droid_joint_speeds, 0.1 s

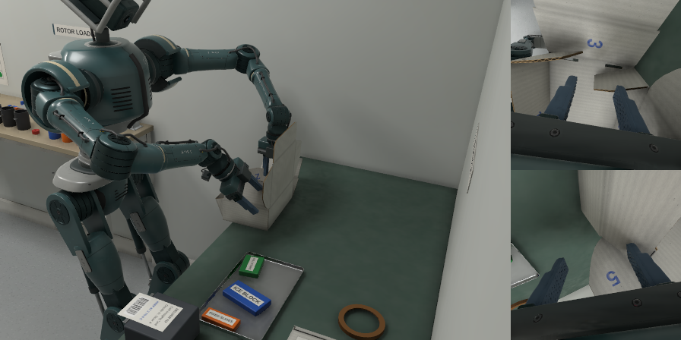R joints 80 25 -105 103 40 -46 92, 501 27 925, 51 44 -74, -26 90 35, 78. L joints 90 52 -113 97 88 -68 -46, 453 277 882, -2 0 -100, 100 -3 -2, 49. Torso joints 444. Base. Camera 984 -1062 1592, -37 82 -44, 91 42 3

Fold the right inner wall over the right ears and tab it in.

[-0.24, -0.27, 0.02, -0.30, -0.22, 0.03, 0.08, 0.29, 0.00, -0.01, 0.00, -0.01, 0.00, 0.00, 0.00, 0.55, 0.000, 0.000, 0.000, 0.00]
